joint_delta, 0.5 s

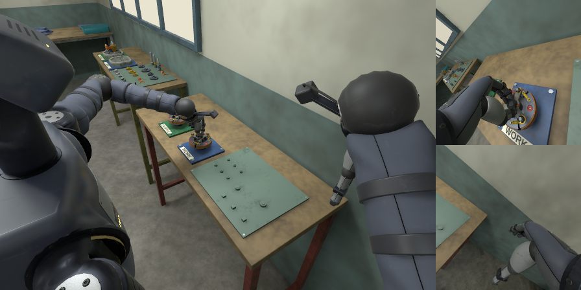R joints 100 60 -63 111 -101 98 -133, 505 -275 356, 0 0 -100, 100 0 0, 96, tips 15 -12 123, 21 106 124, 4 106 125, -13 107 122, -28 104 102. L joints 85 64 -97 108 43 -82 98, 552 387 79, 4 5 -100, -69 -72 -6, 16, tips 17 -30 124, 25 -63 125, 6 -60 125, -10 -41 58, -22 -41 52. Torso joints 704. Base. Camera 130 -389 672, 45 67 -60, 83 -56 0

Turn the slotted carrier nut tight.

R500500500499500500499500t500500500 L498515501507494535467485t503465484i496518492m499517492r499497498l500499499 B500500500
